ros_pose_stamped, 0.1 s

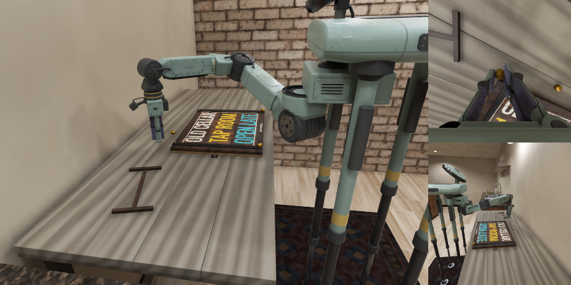R 726 -26 75, 1 0 -100, 46 -89 1, 18. Base. Camera 331 846 479, 19 -89 -42, -98 -19 -4
pose: {position: {x: 0.7260, y: -0.0259, z: 0.0752}, orientation: {x: 0.972, y: 0.235, z: 0.005, w: 0.002}}
gripper: {position: 0.0180}
base: {forward: 0.0000, left: 0.0000, turn_left: 0.000}

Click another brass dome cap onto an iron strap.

pose: {position: {x: 0.6960, y: -0.0574, z: 0.0720}, orientation: {x: 0.997, y: 0.082, z: 0.000, w: 0.001}}
gripper: {position: 0.0139}
base: {forward: -0.0002, left: 0.0000, turn_left: 0.000}
